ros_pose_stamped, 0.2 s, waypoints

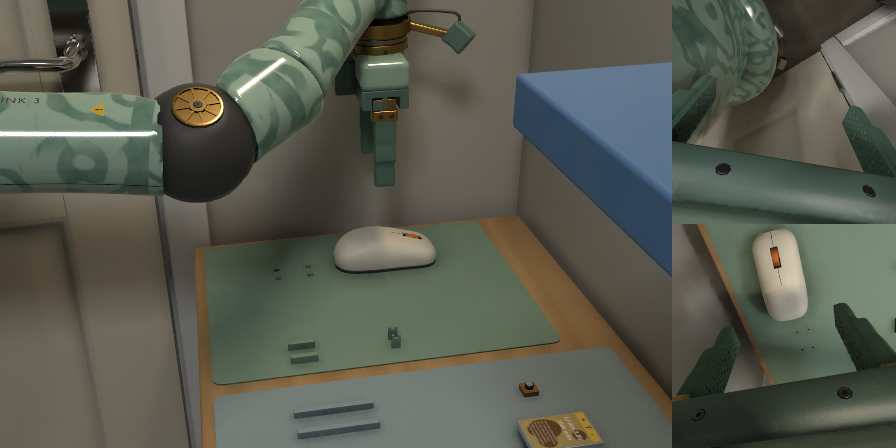R 519 -596 910, 0 0 -100, -91 -41 0, 82. L 18 252 527, 7 0 -100, 32 95 2, 110. Camera -280 -809 1256, 84 28 -46, 30 -95 -2
right_pose: {position: {x: 0.5192, y: -0.5963, z: 0.9098}, orientation: {x: 0.841, y: -0.541, z: 0.001, w: 0.001}}
right_gripper: {position: 0.0823}
left_pose: {position: {x: 0.0177, y: 0.2524, z: 0.5267}, orientation: {x: 0.161, y: 0.986, z: 0.006, w: 0.034}}
left_gripper: {position: 0.1100}

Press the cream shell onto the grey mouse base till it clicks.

right_pose: {position: {x: 0.5199, y: -0.5958, z: 0.9127}, orientation: {x: 0.841, y: -0.541, z: 0.001, w: 0.001}}
left_pose: {position: {x: 0.0176, y: 0.2525, z: 0.5270}, orientation: {x: 0.161, y: 0.986, z: 0.006, w: 0.034}}
